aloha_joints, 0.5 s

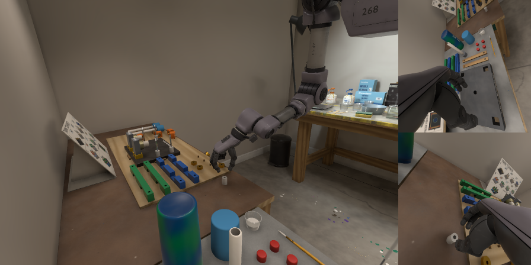R joints -16 4 93 -20 -47 42, 372 -347 73, 0 0 -100, 87 -50 0, 32, tips 15 23 124, 23 71 125, 5 71 125, -11 40 66, -27 38 59. L joints 9 20 119 31 -103 -49, 450 342 298, 4 38 -93, -52 80 30, 65, tips 15 -7 125, 24 -86 125, 5 -87 125, -11 -40 66, -27 -37 60. Torso joints 796. Base. Camera 809 192 466, -49 -81 -32, -84 53 -5
[0.149, 0.353, 2.071, 0.541, -1.795, -0.858, 0.67, 0.015, -0.007, 0.125, 0.024, -0.086, 0.125, 0.005, -0.087, 0.125, -0.011, -0.040, 0.066, -0.027, -0.037, 0.060, -0.280, 0.076, 1.629, -0.356, -0.822, 0.738, 0.34, 0.015, 0.023, 0.124, 0.023, 0.071, 0.125, 0.005, 0.071, 0.125, -0.011, 0.040, 0.066, -0.027, 0.038, 0.059, 0.796, 0.000, 0.000, 0.000]

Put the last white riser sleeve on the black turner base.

[0.149, 0.352, 2.071, 0.541, -1.795, -0.858, 0.67, 0.015, -0.007, 0.124, 0.024, -0.086, 0.126, 0.005, -0.088, 0.125, -0.011, -0.040, 0.065, -0.027, -0.037, 0.060, -0.241, 0.064, 1.453, -0.419, -0.695, 0.810, 0.12, 0.015, 0.034, 0.124, 0.022, 0.062, 0.125, 0.005, 0.062, 0.125, -0.012, 0.040, 0.066, -0.027, 0.038, 0.059, 0.796, 0.000, 0.000, 0.000]
